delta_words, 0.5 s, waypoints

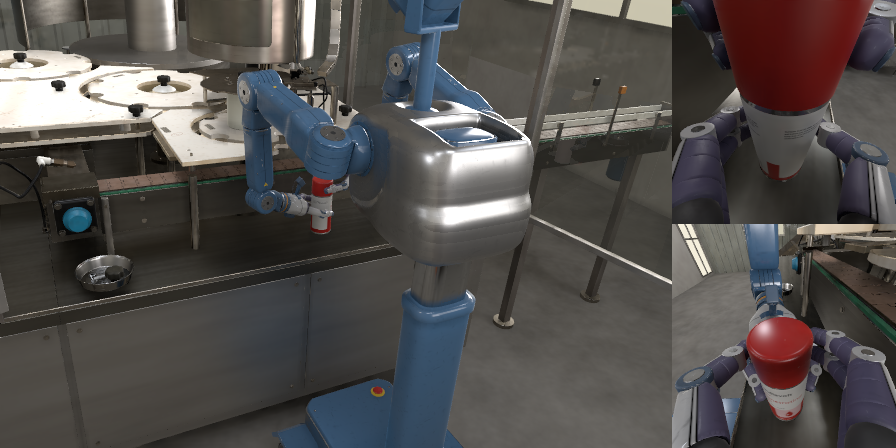R 8 706 1639, -85 31 -43, -45 0 89, 59, tips 0 -42 145, 12 34 147, -12 34 146. L 12 786 1637, 76 34 56, 59 0 -80, 56, tips 0 36 144, 12 -36 146, -12 -38 146. Camera 905, 3 46 89, 100 -7 0

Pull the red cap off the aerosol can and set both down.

R up 11 close 17t500549481i500462486m500461486 L up 1 tipaway 0 close 15t500456480i500538487m500540487
